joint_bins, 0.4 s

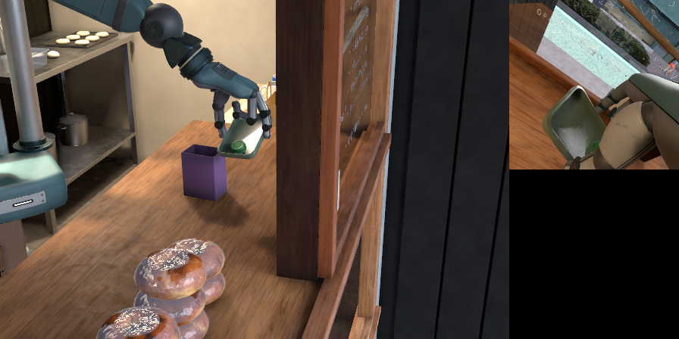R joints -50 14 98 24 11, 433 472 140, -1 16 -99, 75 66 10, 47, tips 15 4 125, 15 88 126, 7 44 63. Torso joints 840. Camera 1442 -37 544, -82 43 -39, 47 88 -2

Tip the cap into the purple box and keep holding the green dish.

129 112 143 126 183 85 128 128 128 128 128 128 128 128 128 128
